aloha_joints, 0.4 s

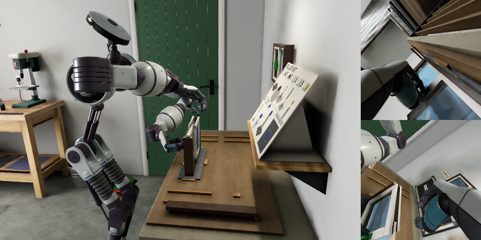R joints 134 62 -115 140 -136 38 -147, 579 -91 298, 48 3 -88, 41 88 26, 28, tips 21 34 153, 30 82 154, 5 83 154. L joints 87 29 -122 129 -53 -71 3, 507 -117 125, 98 -13 17, 10 98 18, 2, tips 22 -45 152, 29 -69 154, 6 -66 154. Torso joints 489. Base. Camera 731 -1445 653, -18 94 -28, 98 17 -4
[1.526, 0.498, -2.125, 2.260, -0.922, -1.245, 0.047, 0.01, 0.022, -0.045, 0.152, 0.029, -0.069, 0.154, 0.006, -0.066, 0.154, 2.341, 1.089, -2.001, 2.440, -2.371, 0.663, -2.566, 0.24, 0.021, 0.034, 0.153, 0.030, 0.082, 0.154, 0.005, 0.083, 0.154, 0.489, 0.000, 0.000, 0.000]

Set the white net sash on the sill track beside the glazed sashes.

[1.516, 0.505, -2.126, 2.252, -0.946, -1.241, 0.067, 0.00, 0.021, -0.068, 0.143, 0.029, -0.053, 0.147, 0.006, -0.057, 0.150, 2.341, 1.089, -2.001, 2.440, -2.371, 0.663, -2.566, 0.24, 0.021, 0.034, 0.153, 0.030, 0.082, 0.154, 0.005, 0.083, 0.154, 0.489, 0.000, 0.000, 0.000]
